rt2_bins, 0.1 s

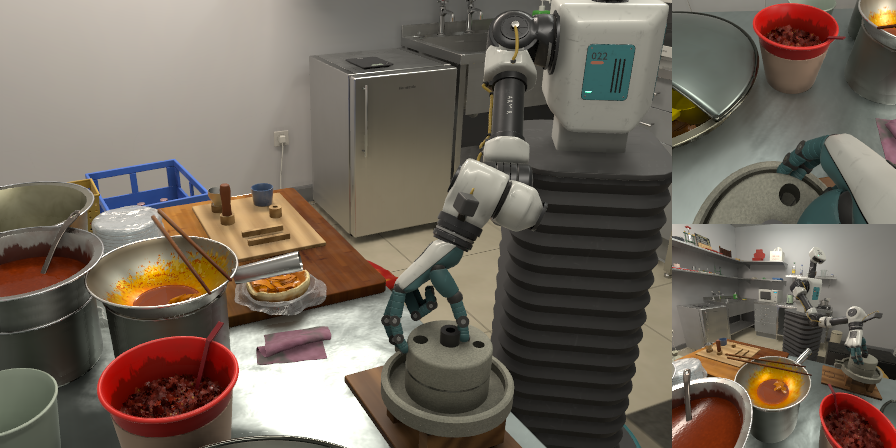R 655 -301 174, 44 27 -86, 8 -96 -26, 70, tips 13 4 125, 24 88 126, 6 91 125, -9 40 58, -21 40 52. Base. Camera 1473 -286 719, -90 -17 -41, -18 98 -1

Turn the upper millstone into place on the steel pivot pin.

0 127 128 128 128 127 115 107 129 128 128 128 128 128 128 128 128 127 129 127 128 128 128 128 128 128
